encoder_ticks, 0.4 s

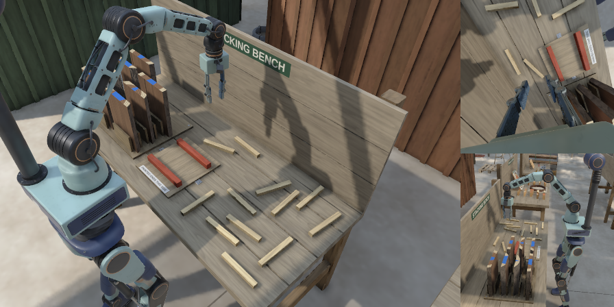R joints -7 39 -11 76 8 65 102, 617 -1 313, 1 0 -100, -96 30 -1, 44. Torso joints 446. Base. Camera -256 -841 1144, 55 47 -69, 66 -75 1
1968,2496,1918,2909,2139,2792,3209,44,446,0,0,2048

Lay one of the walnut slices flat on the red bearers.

1967,2496,1918,2910,2138,2792,3209,44,446,1,28,2056
